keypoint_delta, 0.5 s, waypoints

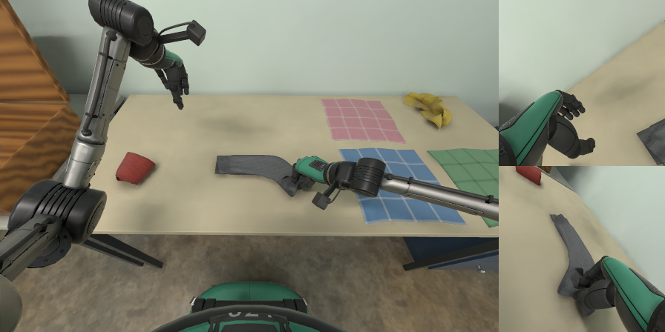R 148 484 303, -8 99 11, -57 -13 81, 0, tips 15 38 125, 21 53 127, 2 50 125, -13 47 122, -28 49 109. L -181 278 449, -1 100 0, 6 0 -100, 51, tips 15 -14 124, 21 -79 125, 4 -80 125, -12 -80 121, -27 -82 109. Base. Head 0 45. Camera 1284, 0 79 61, 100 0 0

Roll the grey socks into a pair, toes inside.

R487490521524498464524505465t507547472i497471485m504487493r500501500l500501500 L500500501t500500500i500500500m500499500l500500500 B500500500
